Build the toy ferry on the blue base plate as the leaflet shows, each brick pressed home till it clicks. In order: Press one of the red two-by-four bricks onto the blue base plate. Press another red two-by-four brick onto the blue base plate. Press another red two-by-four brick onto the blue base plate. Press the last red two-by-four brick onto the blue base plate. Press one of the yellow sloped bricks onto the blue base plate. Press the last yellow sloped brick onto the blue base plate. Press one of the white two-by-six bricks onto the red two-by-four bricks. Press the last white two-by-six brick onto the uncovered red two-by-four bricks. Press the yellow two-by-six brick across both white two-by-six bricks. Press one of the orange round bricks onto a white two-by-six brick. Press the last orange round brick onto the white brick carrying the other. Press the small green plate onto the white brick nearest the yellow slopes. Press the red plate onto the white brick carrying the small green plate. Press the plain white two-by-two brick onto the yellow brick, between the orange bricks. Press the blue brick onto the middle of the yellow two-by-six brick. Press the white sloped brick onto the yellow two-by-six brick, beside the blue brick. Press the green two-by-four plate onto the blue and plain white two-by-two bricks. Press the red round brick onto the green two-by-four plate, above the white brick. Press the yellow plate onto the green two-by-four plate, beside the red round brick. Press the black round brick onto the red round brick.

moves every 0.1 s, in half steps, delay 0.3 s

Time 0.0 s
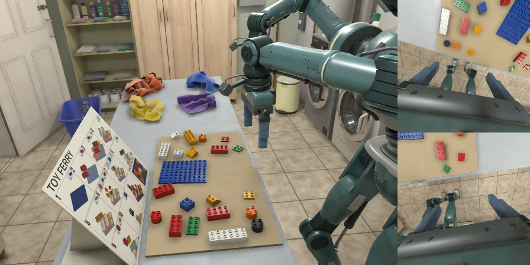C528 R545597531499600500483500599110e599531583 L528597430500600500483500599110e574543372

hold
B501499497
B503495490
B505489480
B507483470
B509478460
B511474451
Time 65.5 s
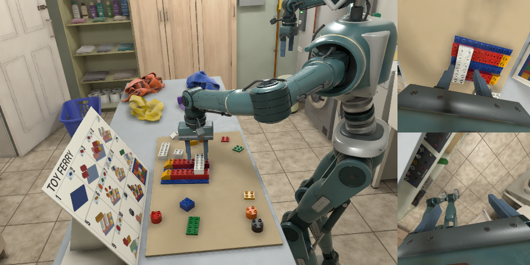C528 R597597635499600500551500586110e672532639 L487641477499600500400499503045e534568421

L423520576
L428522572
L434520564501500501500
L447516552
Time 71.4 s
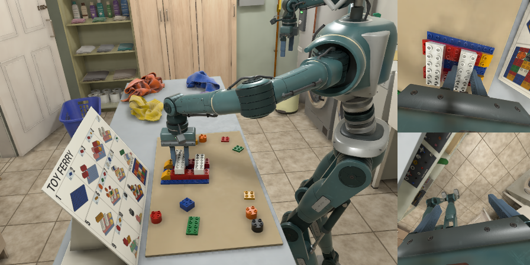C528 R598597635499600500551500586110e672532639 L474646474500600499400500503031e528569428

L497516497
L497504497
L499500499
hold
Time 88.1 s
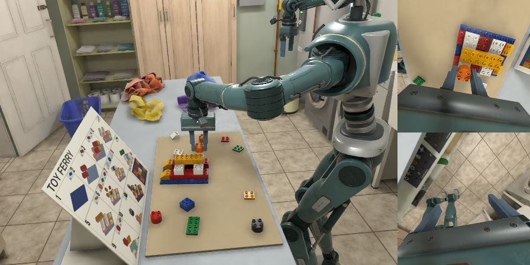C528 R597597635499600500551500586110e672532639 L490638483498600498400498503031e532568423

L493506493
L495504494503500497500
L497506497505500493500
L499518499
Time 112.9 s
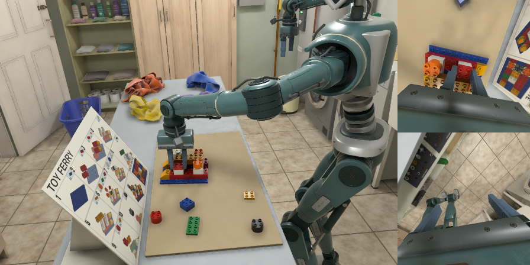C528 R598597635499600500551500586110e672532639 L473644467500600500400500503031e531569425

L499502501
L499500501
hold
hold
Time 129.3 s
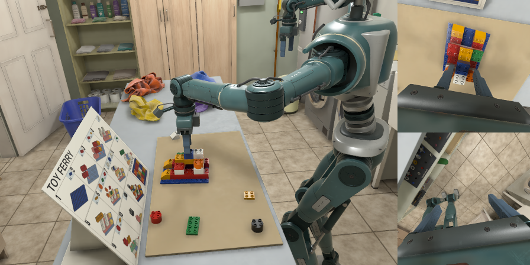C528 R597597635499600500551500586110e672532639 L481630477500600500501500600045e531568424

L473536599500480500500
L473536599500482500500
L473536599501482501500
L472534600501480501500
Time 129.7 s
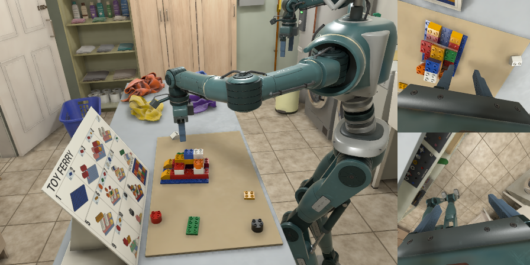C528 R597597635499600500551500586110e672532639 L476631494500600499491501600045e521568439

L472534598501480501500
L473532593501482501500
L477530582501484501500
L481524565501488501500
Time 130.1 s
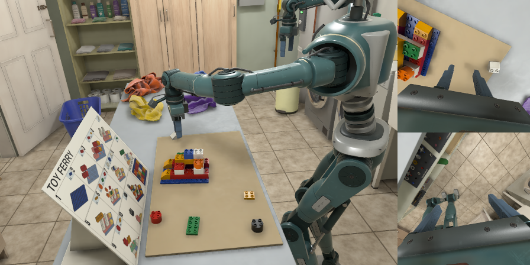C528 R597597635499600500551500586110e672532639 L469639517501600499475501597045e513572459

L486518547501490501500
L493508525
hold
hold
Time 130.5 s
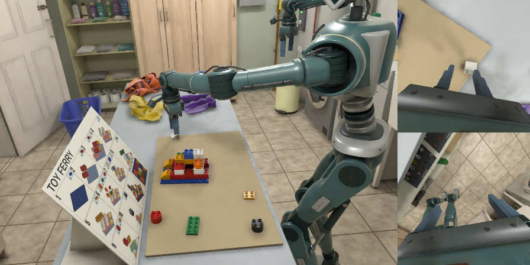C528 R597597635499600500551500586110e672532639 L464645535501600500464500593045e512576479

hold
L500500500
L500502500
L500510500
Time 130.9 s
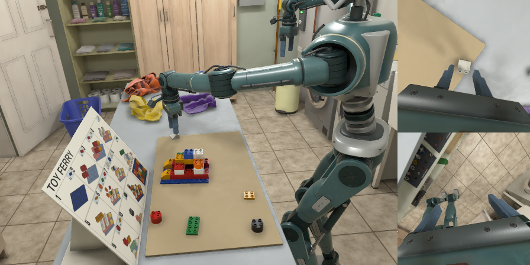C528 R597597635499600500551500586110e672532639 L463647538500600500462500592045e512577483

L500520500
L500526500
L500528500
L500522500
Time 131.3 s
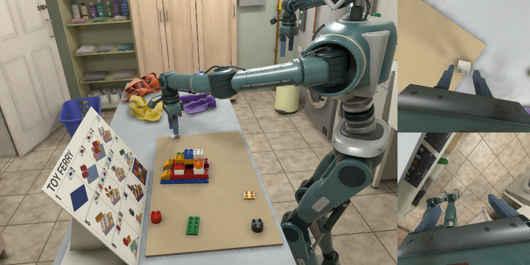C528 R597597635499600500551500586110e672532639 L463648538500600500462500592045e512578483

L500514500
hold
hold
L500500500500500500476
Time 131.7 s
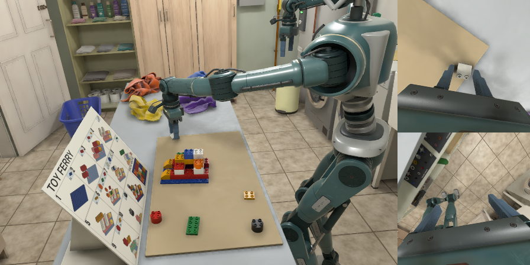C528 R597597635499600500551500586110e672532639 L463652538500600500462500592045e512580485

hold
hold
hold
L500498500
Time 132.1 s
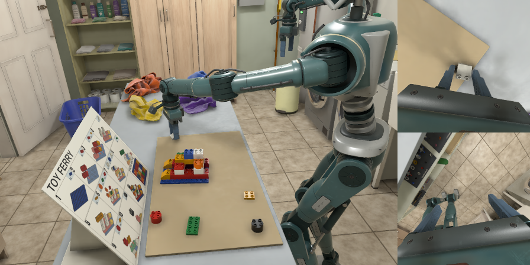C528 R597597635499600500551500586110e672532639 L463653538500600500462500592037e513581485

L500480494
L501460486500502500500
L505452461500508500500
L511452434500514500500
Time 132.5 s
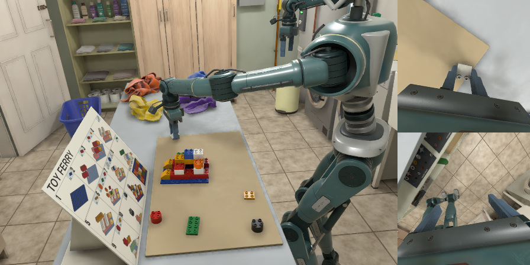C528 R597597635499600500551500586110e672532639 L463653538500600500462500592031e513581485

L514460413500516500500
L514464404499518499500
L514470402499520499500
L513470403500520500500e519474410
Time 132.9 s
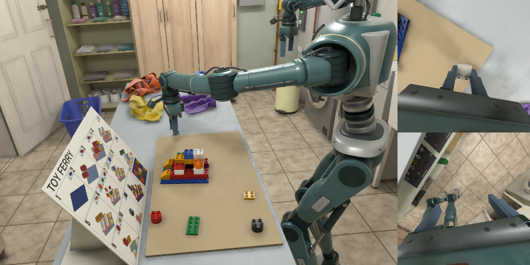C528 R597597635499600500551500586110e672532639 L465643528499600500468499595031e511576474

L514470402500518500500e526478412
L514468402499518499500
L514470402499520499500
L514472404500520500500
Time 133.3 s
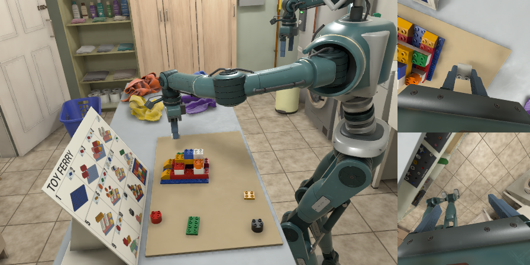C528 R597597635499600500551500586110e672532639 L468636508499600500482500598031e515571453

L514476410500516500500
L512480417500514500500
L508494437499512499500
L505504458
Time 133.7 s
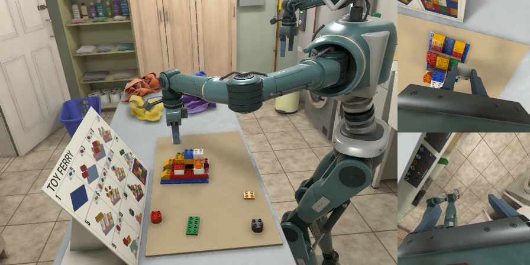C528 R597597635499600500551500586110e672532639 L471630487499600500496500600031e522568436

L503508479500502500500
L502504493500502500500
hold
hold
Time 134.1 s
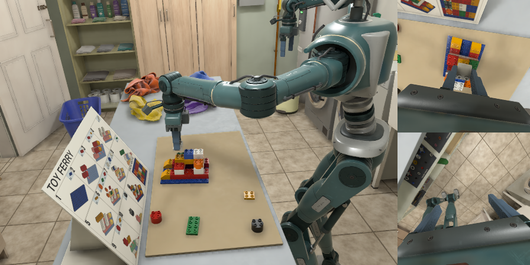C528 R597597635499600500551500586110e672532639 L473629476500600500502500600031e529568427

L499518501502498496500
L500534500505498490500
L500538500
L501528501
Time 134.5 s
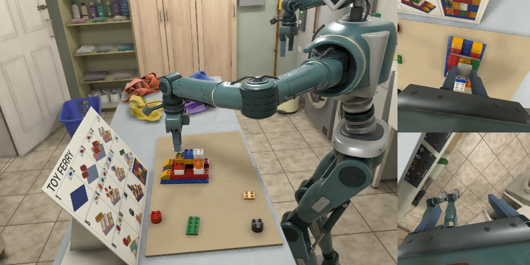C528 R597597635499600500551500586110e672532639 L473629475500600500503500600031e529568426

L504514504
L507506505
L505506503497500503500
L505508503494500505500
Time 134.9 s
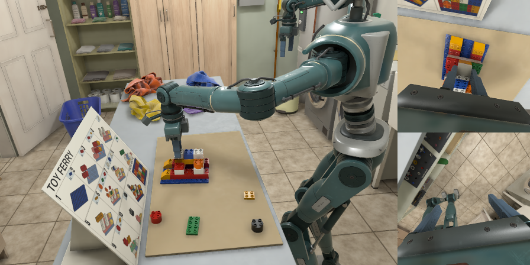C528 R597597635499600500551500586110e672532639 L473636475505600502502498600031e528570428

L504518502
L503530500
L503532500
hold
